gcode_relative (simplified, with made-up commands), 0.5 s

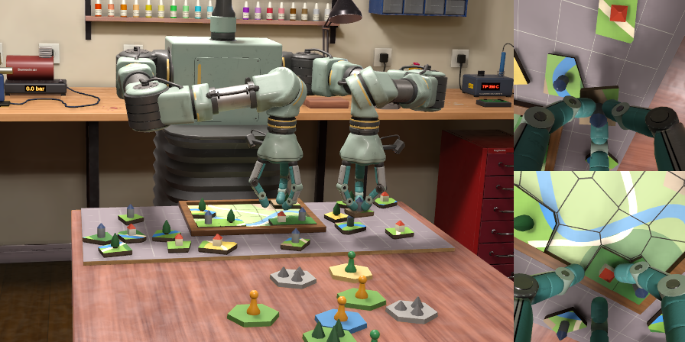R 467 50 820, -1 -2 -100, -4 100 -2, 35, tips 0 -26 147, 22 13 147, -22 13 146. L 545 206 832, 0 0 -100, 70 71 0, 10, tips 0 12 146, 12 -6 146, -11 -7 146. Base. Camera 2166 -373 1299, -95 21 -23, 21 98 3

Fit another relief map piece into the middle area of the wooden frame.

T1 G91 G1 X15.7 Y-88.9 Z0.5 A0.5 B0.2 C28.2 S35.3
T2 G91 G1 X-96.2 Y-64.8 Z1.6 A-0.5 B-0.2 C-44.1 S0.0
